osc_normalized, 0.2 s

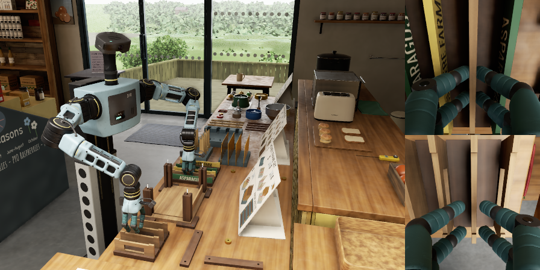R 476 -382 875, 0 0 -100, 26 -97 0, 16, tips 19 -16 131, 19 16 131, -19 16 131, -19 -16 131. L 359 211 821, 0 0 -100, 26 -97 0, 1, tips 19 9 130, 19 -9 131, -19 -8 131, -19 9 131. Base. Camera 1259 -1248 1676, -46 82 -35, 87 49 0

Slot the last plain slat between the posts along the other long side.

[0.000, 0.000, 0.000, 0.000, 0.000, 0.000, 0.70, 0.000, 0.000, 0.000, 0.000, 0.000, 0.000, 0.000, 0.000, 0.000, 0.000, 0.000, 0.000, -0.001, -0.001, 0.053, 0.000, 0.000, 0.000, 1.00, 0.000, 0.000, 0.000, 0.000, 0.000, 0.000, 0.000, 0.000, 0.000, 0.000, 0.000, 0.000, 0.000, 0.000, 0.000]
